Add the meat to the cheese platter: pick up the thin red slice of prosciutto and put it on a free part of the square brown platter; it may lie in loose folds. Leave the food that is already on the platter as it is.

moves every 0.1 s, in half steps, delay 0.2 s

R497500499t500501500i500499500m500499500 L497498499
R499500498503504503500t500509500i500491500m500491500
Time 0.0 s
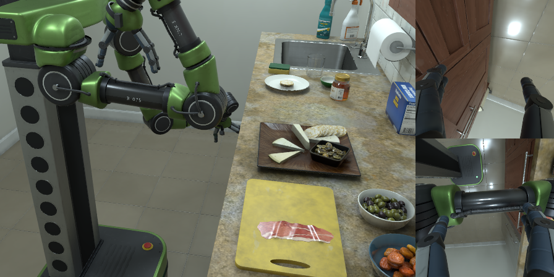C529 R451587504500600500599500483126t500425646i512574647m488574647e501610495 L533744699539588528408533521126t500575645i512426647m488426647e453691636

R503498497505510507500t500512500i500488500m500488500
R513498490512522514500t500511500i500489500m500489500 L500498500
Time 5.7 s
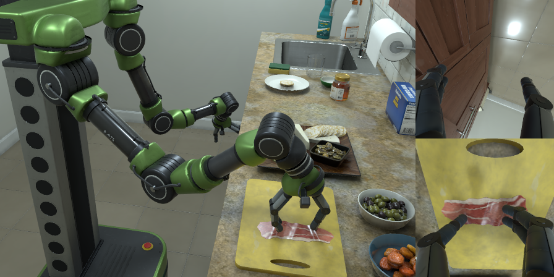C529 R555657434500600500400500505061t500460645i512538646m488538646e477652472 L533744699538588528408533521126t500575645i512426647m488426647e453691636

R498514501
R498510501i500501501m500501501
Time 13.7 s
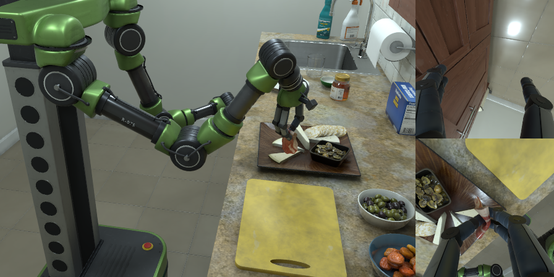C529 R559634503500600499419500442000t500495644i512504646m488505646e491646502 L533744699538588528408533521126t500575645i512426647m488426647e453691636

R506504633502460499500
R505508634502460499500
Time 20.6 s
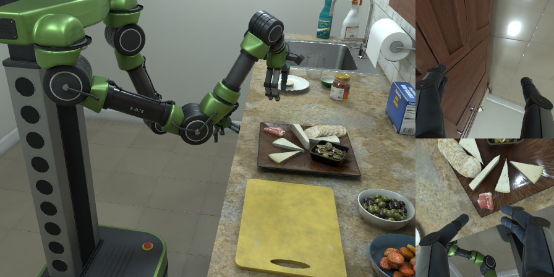C529 R559624555514599504448511415056t500463646i512536647m488536647e493641529 L533744699538588528408533521126t500575645i512426647m488426647e453691636

hold
hold
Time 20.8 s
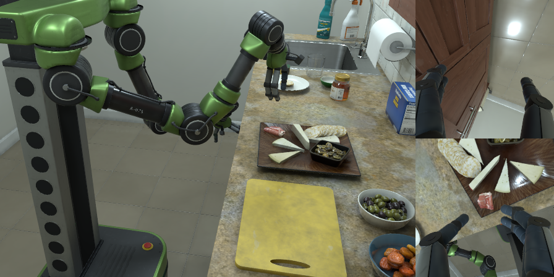C529 R559624555514599504448511415056t500463646i512536647m488536647e493641529 L533744699538588528408533521126t500575645i512426647m488426647e453691636

hold
hold
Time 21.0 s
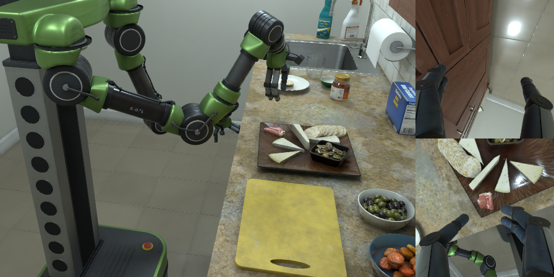C529 R559624555514599504448511415056t500463646i512536647m488536647e493641528 L533744699538588528408533521126t500575645i512426647m488426647e453691636

done
